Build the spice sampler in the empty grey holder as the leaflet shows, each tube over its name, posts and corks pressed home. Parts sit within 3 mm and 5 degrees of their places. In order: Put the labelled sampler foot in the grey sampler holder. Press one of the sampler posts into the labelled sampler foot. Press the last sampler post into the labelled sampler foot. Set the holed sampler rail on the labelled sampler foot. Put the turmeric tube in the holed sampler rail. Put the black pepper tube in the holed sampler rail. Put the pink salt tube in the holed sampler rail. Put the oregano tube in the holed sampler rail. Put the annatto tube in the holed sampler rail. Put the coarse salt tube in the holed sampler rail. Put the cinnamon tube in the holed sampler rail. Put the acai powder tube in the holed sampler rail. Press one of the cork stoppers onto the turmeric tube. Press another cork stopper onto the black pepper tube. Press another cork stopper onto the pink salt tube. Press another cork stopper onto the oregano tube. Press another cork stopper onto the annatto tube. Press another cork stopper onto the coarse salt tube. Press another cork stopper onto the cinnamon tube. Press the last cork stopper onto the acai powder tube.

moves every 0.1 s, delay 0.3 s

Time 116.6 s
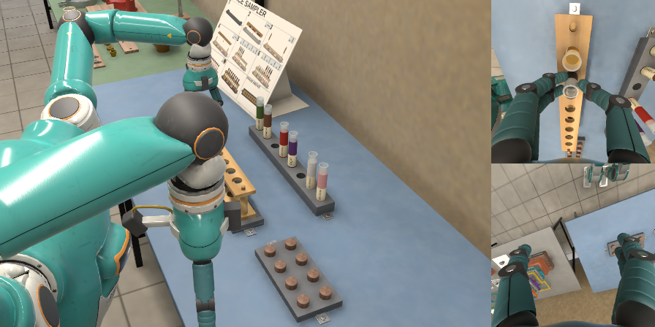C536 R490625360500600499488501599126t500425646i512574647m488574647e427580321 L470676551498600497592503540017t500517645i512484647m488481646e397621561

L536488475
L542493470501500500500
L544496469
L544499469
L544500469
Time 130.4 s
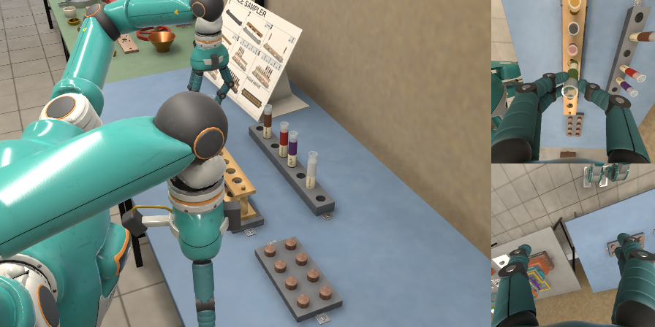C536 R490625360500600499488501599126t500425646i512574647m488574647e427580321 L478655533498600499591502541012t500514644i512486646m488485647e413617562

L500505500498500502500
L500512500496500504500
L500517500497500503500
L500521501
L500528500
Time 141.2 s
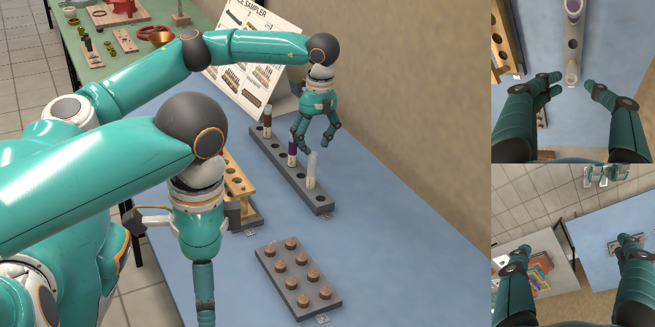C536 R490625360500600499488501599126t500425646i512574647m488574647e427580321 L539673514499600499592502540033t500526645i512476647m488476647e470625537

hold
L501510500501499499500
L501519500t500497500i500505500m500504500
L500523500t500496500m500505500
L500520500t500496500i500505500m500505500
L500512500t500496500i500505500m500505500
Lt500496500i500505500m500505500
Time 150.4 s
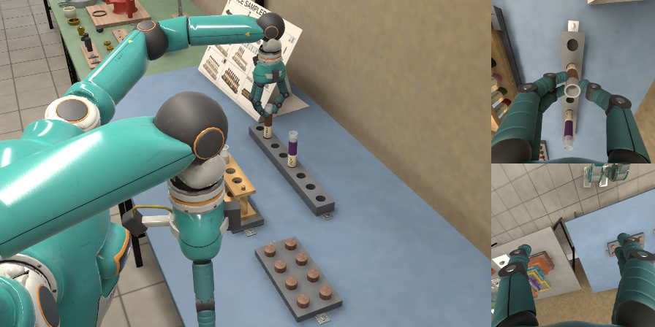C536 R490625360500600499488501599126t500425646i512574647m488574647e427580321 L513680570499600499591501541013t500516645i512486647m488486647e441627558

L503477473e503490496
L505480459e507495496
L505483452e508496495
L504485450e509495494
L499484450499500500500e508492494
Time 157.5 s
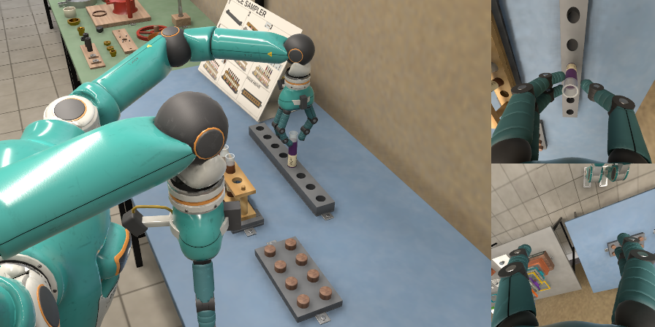C536 R490625360500600499488501599126t500425646i512574647m488574647e427580321 L529682536499600500592501540020t500519645i512481647m488482647e457628550

Lt500496498i500502499m500504498
Lt500491497i500505498m500507497
L500498500t500487495i500507497m500509497
L500488500t500490497i500506498m500507498
L500477499i500507497m500508497
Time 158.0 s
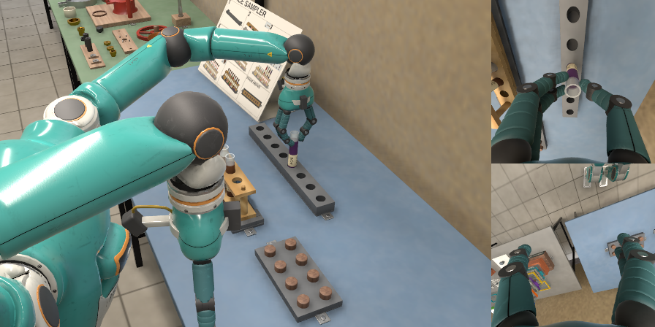C536 R490625360500600499488501599126t500425646i512574647m488574647e427580321 L529682536499600499592501540015t500518646i512485647m488486647e457628550

L496474496t500491496
L491474490
L482474481t500490496e488485503
L473474471i500508497
L468476465m500508497
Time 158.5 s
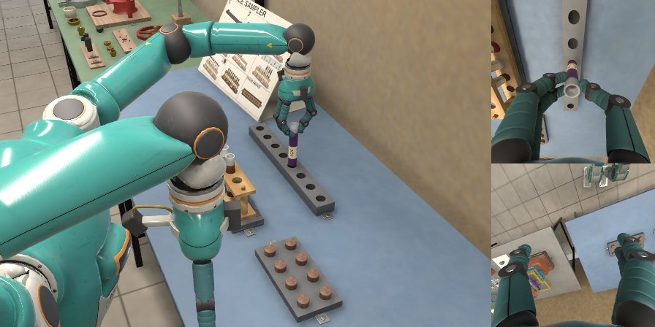C536 R490625360500600499488501599126t500425646i512574647m488574647e427580321 L528673535499600499592501540013t500516645i512485646m488487647e456624550

L467478464t500489496i500509497m500509497
L466480464t500488495i500510496m500510496
L466481463
L466483462
L467486463499499501500
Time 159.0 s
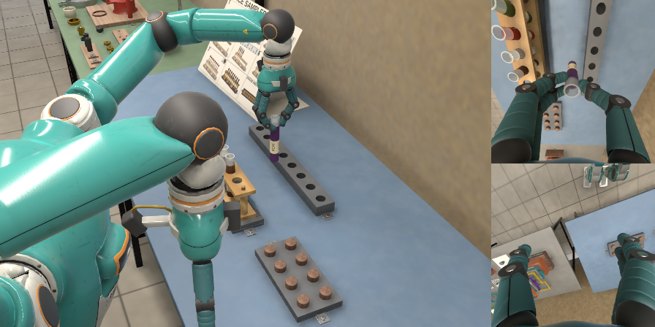C536 R490625360500600499488501599126t500425646i512574647m488574647e427580321 L513660518499600500592501540012t500515645i512485646m488487647e449617552

L473493470
L481499479
L489504488
L496505495
hold
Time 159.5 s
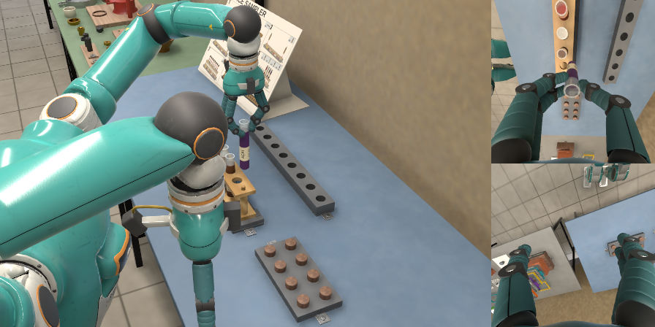C536 R490625360500600499488501599126t500425646i512574647m488574647e427580321 L497654499499600500591501541012t500515645i512485646m488487646e448614551

hold
L500500500
hold
hold
L499506499
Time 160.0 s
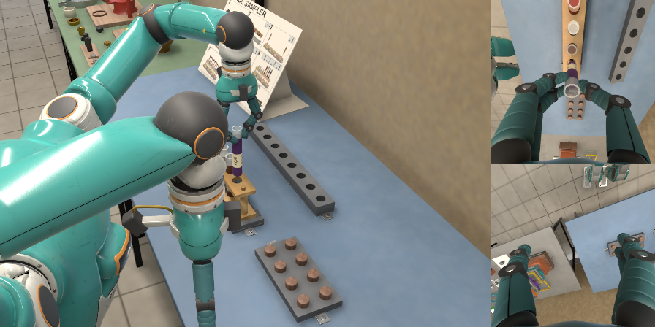C536 R490625360500600499488501599126t500425646i512574647m488574647e427580321 L495655497499600499591502541012t500515645i512485646m488487646e448614551

L498512498501501499500
L499515498
L500519499e498502502
L500528500
L500535500
L500533500
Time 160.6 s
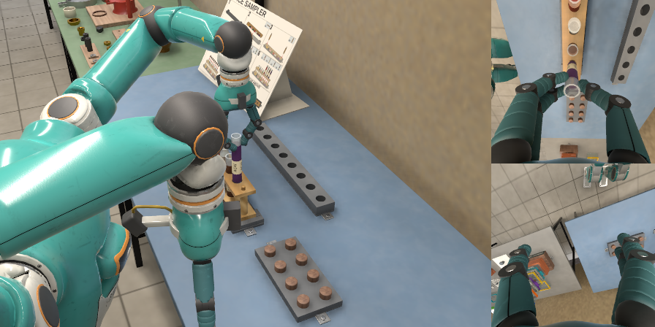C536 R490625360500600499488501599126t500425646i512574647m488574647e427580321 L495662497499600500592500540012t500515645i512485646m488487646e447615552

L500526500
L500520500
L500516500
L500509500
hold
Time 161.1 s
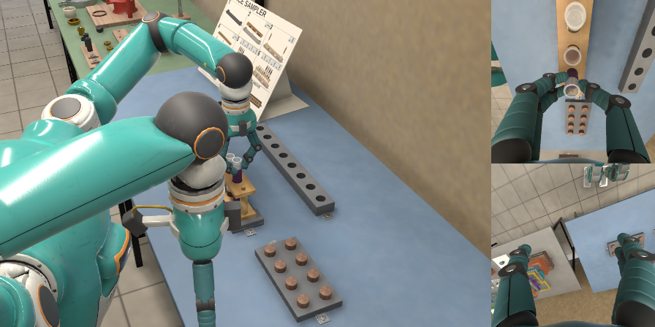C536 R490625360500600499488501599126t500425646i512574647m488574647e427580321 L495677497499600500592501540012t500515645i512485646m488487646e448620554

hold
Lt500491496i500507497m500507498
L500500501t500497499i500503499m500502499
Lt500501500i500499500m500499500
L500498500t500502500i500498500m500498500
L500488500t500503500i500497500m500497500
L500477499t500504500i500496500m500496500
L503474496t500508500i500492500m500491500
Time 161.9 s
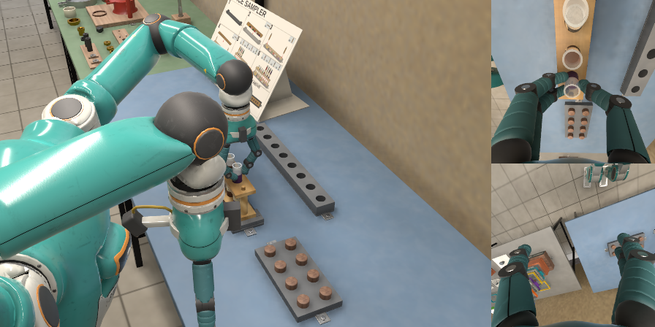C536 R490625360500600499488501599126t500425646i512574647m488574647e427580321 L495679497499600500592500540015t500517645i512484646m488486646e448621554

L508480491500500501500t500504500i500496500m500494500
L517494482t500506500i500494500m500492500e522496485
L525507473e531500479
L529518468e537507474
L531524466499499500500e537510472
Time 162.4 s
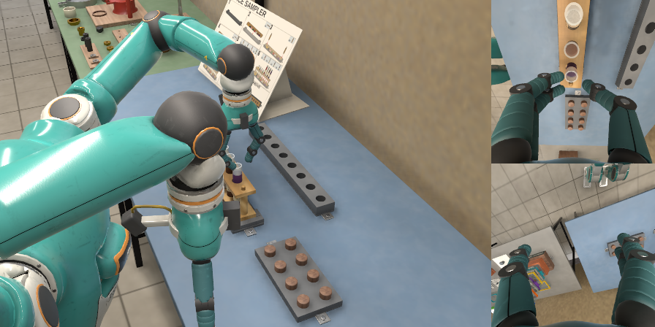C536 R490625360501600499488501599126t500425646i512574647m488574647e427580321 L497669494499600500592501540029t500524645i512478646m488478646e453618550

L530528466
L530529467500500500500
L528532468
L526531470499500500500
L519527479
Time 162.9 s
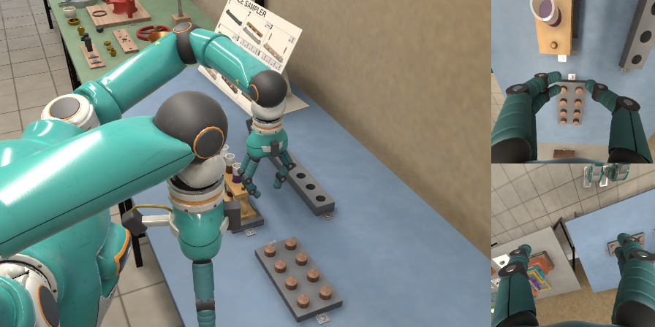C536 R490625360501600499488501599126t500425646i512574647m488574647e427579321 L514681477498600500591502541036t500527645i512474646m488474647e473624534

L513522487
L506514493
L502508497
L501503500500500500500
L500501500
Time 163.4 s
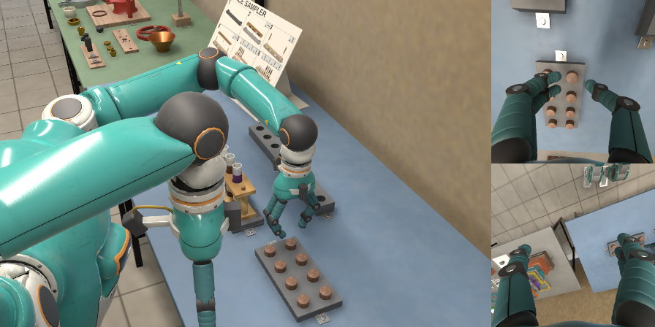C536 R490625360500600499488501599126t500425646i512574647m488574647e427580321 L525695465497600500591503541036t500527645i512474646m488474647e482631524

hold
hold
hold
L500506500
L499512500499500500500t500496500i500503500m500504500
L499515500i500504500m500505500
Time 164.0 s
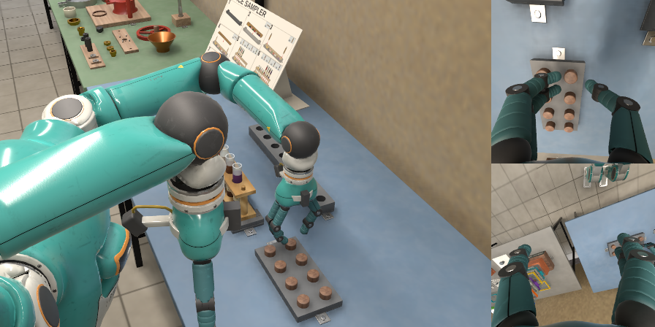C536 R490625360500600499488501599126t500425646i512574647m488574647e427580321 L525696465497600500591503541036t500527645i512474646m488474647e482632523

L500512500t500495500
L500507499t500496500i500504500m500505500
Lt500496500i500504500m500505500
Lt500496500i500504500m500505500
Lt500496500i500504500m500505500
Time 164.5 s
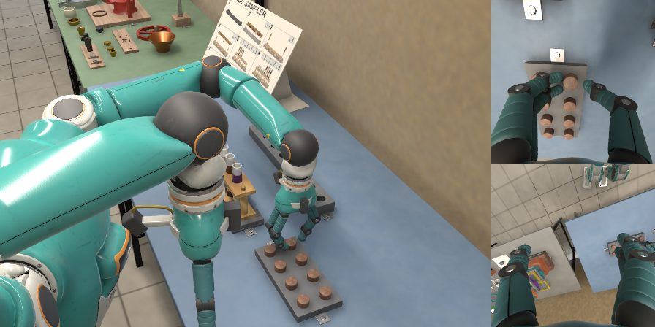C536 R490625360500600499488501599126t500425646i512574647m488574647e427580321 L525702465497600499591503540027t500523645i512478646m488478647e482635524

Lt500496500i500504500m500505500
Lt500496500i500504500m500501500
Lt500494498i500504499m500505498
L500498501t500481491i500514494m500515493
L500491501t500470483i500524489m500525488
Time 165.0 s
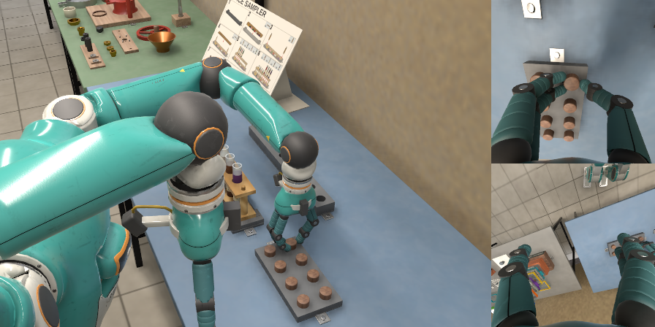C536 R490625360500600499488501599126t500425646i512574647m488574647e427580321 L525702465497600499591503540018t500518646i512482647m488483647e482635524

L499482503t500469481i500526487m500526487
L496478515t500469482i500526488m500526488
L494477529t500470482
L492479540
L490481547e473487533
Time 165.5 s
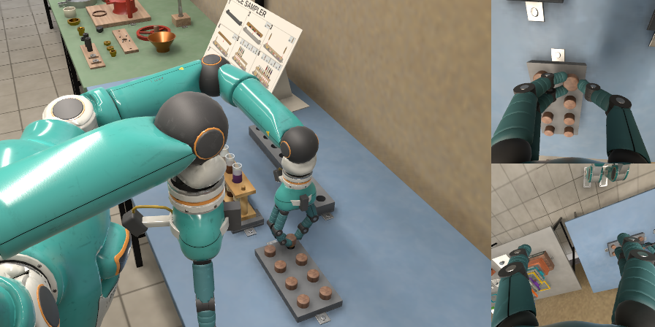C536 R490625360500600499488501599126t500425646i512574647m488574647e427580321 L524697466497600499591503540013t500514644i512483646m488485646e480632526

L488483550e470486532
L488483550e469490530
L487484550
L485486550
L484485549
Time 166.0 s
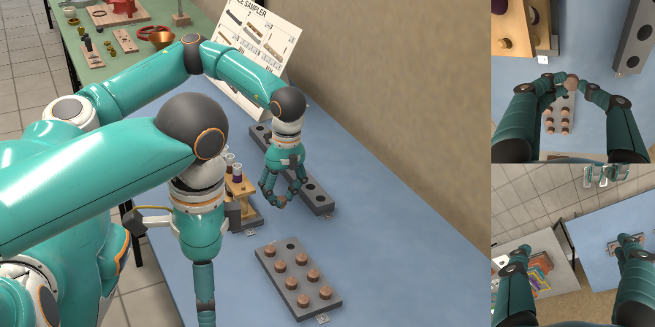C536 R490625360501600499488501599126t500425646i512574647m488574647e427580321 L518686489497600499591503541013t500514644i512484646m488485646e465625543

L481485548
L477485546
L475484544
L472485543
L469485542
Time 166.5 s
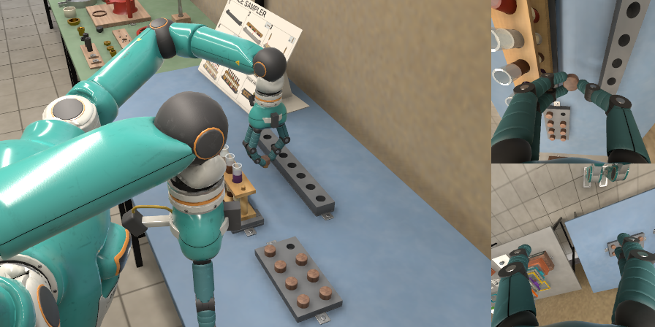C536 R490625360500600499488501599126t500425646i512574647m488574647e427580321 L508678516497600498591504541013t500514644i512484646m488485646e444622556

L466485540501500500500t500471483i500527487
L465485538
L464486536
L463486536
L463488536
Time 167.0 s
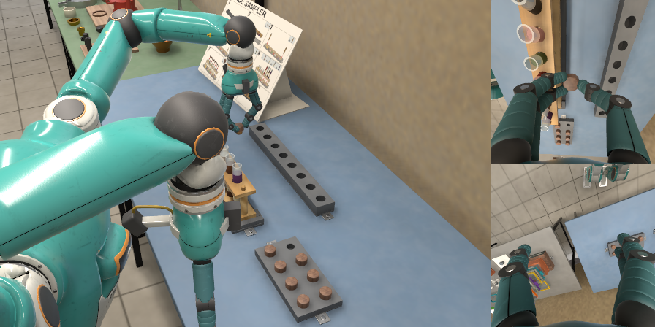C536 R490625360500600499488501599126t500425646i512574647m488574647e427580321 L491670538498600498591503541013t500514644i512484646m488485646e420619562

L464492534e462501498
L471497527
L479502520
L488505512
L496505504
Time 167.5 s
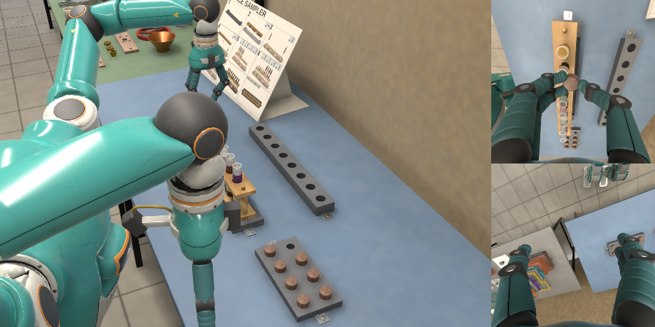C536 R490625360501600499488501599126t500425646i512574647m488574647e427580321 L471664556498600498591503541013t500514644i512484646m488485646e398619561

hold
hold
hold
hold
hold
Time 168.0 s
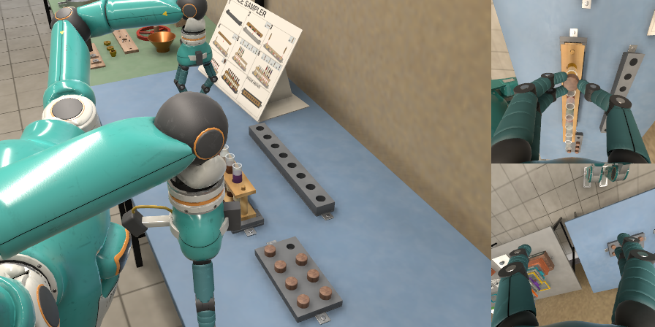C536 R490625360500600499488501599126t500425646i512574647m488574647e427580321 L466665560497600498591503540013t500514644i512484646m488485646e394619560

L500505500498500500500
L500509499497500499500
L500510500
L500510500499500500500
L500511500
L500512500
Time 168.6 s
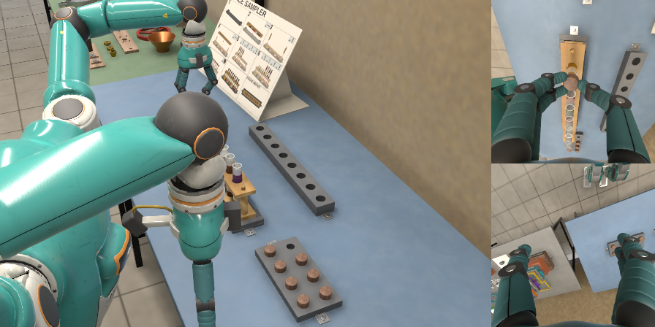C536 R490625360500600499488501599126t500425646i512574647m488574647e427580321 L466668560498600495591504541013t500514644i512484646m488485646e394619560

L500512500
L500514500
L500514501t500470483i500525489
L499513501
hold
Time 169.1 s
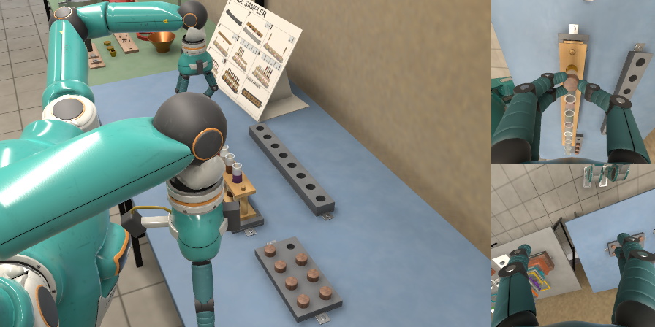C536 R490625359501600499488501599126t500425646i512574647m488574647e427579321 L466672560499600495591503541012t500514644i512484645m488485646e393618560

hold
hold
L500506501t500484493i500513496m500514495
L500501501t500500499i500501500m500501500
L500501501t500501500i500499500m500499500
Lt500502500i500498500m500497500
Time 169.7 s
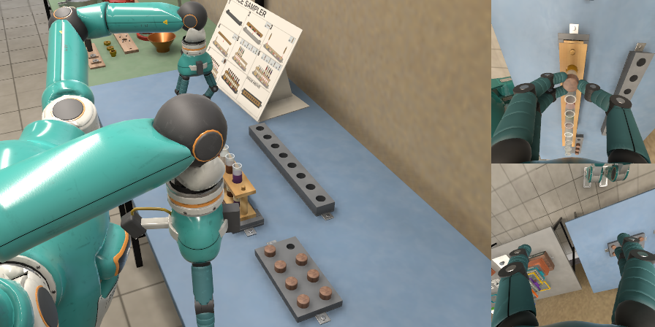C536 R490625360500600499488501599126t500425646i512574647m488574647e428580321 L466672560498600495591504540013t500514644i512483645m488485646e394618560

Lt500502500i500497500m500496500
L500499500t500507500i500493500m500492500
L501489500t500510501i500492500m500491500
L503479498t500508501i500495500m500493500
L511479489
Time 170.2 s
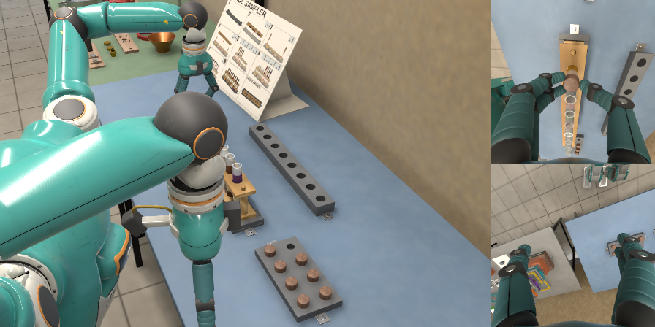C536 R490625360501600499488501599126t500425646i512574647m488574647e427580321 L466672560498600495591504540022t500519644i512479646m488481646e393618560

L520486480i500500501
L530495471
L537503464501500500500
L538508462
L538510462
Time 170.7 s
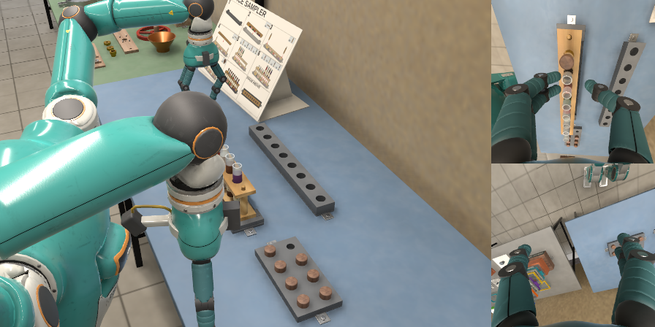C536 R490625360501600499488501599126t500425646i512574647m488574647e427580321 L474664552498600495591504540036t500527645i512474647m488474646e403618561

L537512462
L537514461e547503492
L535514460e545502489
L532512458
L529513456
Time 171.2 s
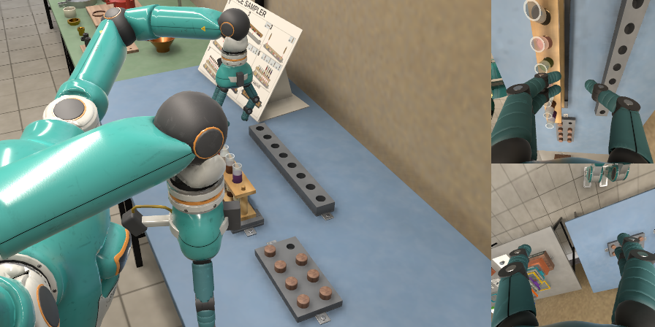C536 R490625360500600499488501599126t500425646i512574647m488574647e427580321 L496670532497600496591504541036t500527645i512474647m488474646e428620560

L528514455500500500500
L525514454
L523513453
L520513451
L517513450501500500500e535503471
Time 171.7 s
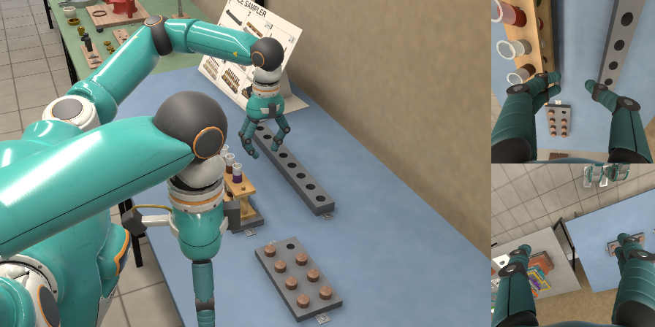C536 R490625360501600499488501599126t500425646i512574647m488574647e427580321 L512677509497600497591504541036t500527645i512474647m488474646e453623551

L515513449e533501468
L513513449
L512515449
L512515450
L511517450
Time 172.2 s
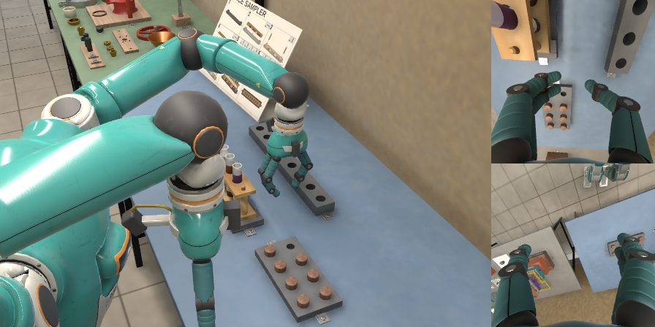C536 R490625360500600499488501599126t500425646i512574647m488574647e427579321 L522684481496600499591504541036t500527645i512474647m488474646e472625535

L511518453500500500500
L508517464
L505516476
L503512488
L501507496
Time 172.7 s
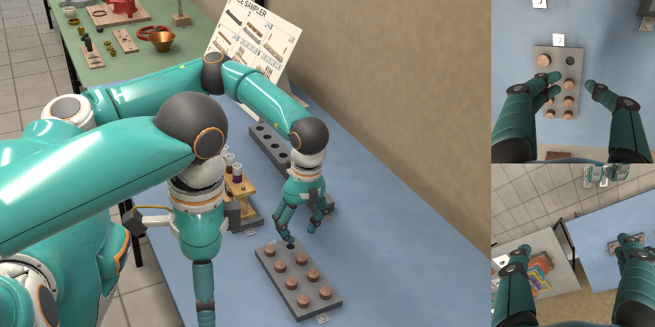C536 R490625360500600499488501599126t500425646i512574647m488574647e427579321 L529693457496600499591504541036t500527645i512474647m488474646e485631515

L500503499
hold
hold
hold
hold
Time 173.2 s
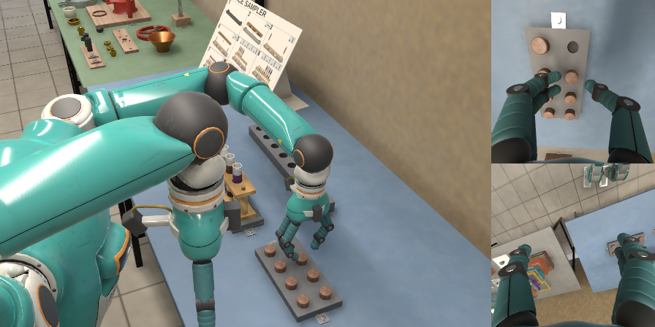C536 R490625360500600499488501599126t500425646i512574647m488574647e427579321 L530697453497600499591503541036t500527645i512474647m488474646e487633513

L500506500501500500500
L501512500t500497501i500505500m500503501
L501514500t500496501i500506500m500504501
L500511500
L500507500t500495500i500506500m500505500
Lt500494500i500506500m500506500
L500500500t500494500i500506500m500506500
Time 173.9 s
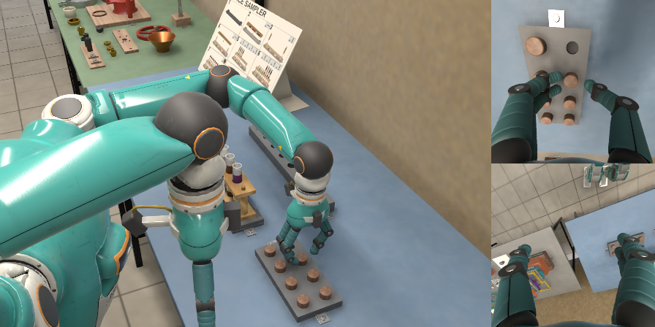C536 R490625360500600499488501599126t500425646i512574647m488574647e427579321 L530701453497600500591503541030t500524646i512478647m488476647e487635512

Lt500494500i500506500m500506500
Lt500494500i500501500m500501500
Lt500493497i500506497m500506497
Lt500480490i500516493m500517493
L500499500t500470482i500526487m500527488
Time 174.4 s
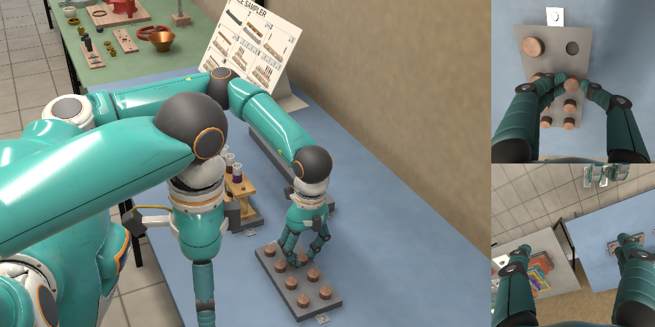C536 R490625360500600499488501599126t500425646i512574647m488574647e427579321 L530702453497600500591503541017t500517646i512484648m488482647e487636512

L500491501t500468480i500527487m500528487
L499481504i500527487m500529487
L497477516m500529486
L493478529
L491479541t500470482
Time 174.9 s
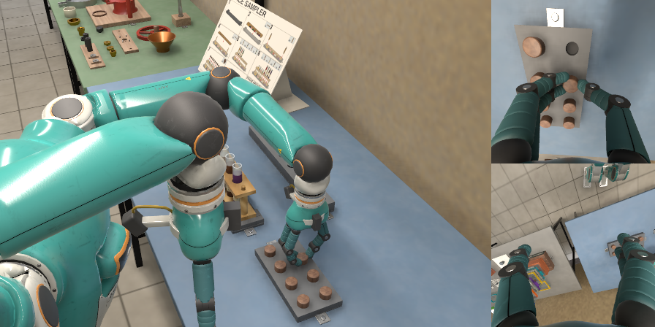C536 R490625360500600499488501599126t500425646i512574647m488574647e427579321 L530700454497600500591503541012t500514644i512487646m488482646e487634513

L489480548
L488483550e474488539
L487485551e472487536
L487485551
L486483550
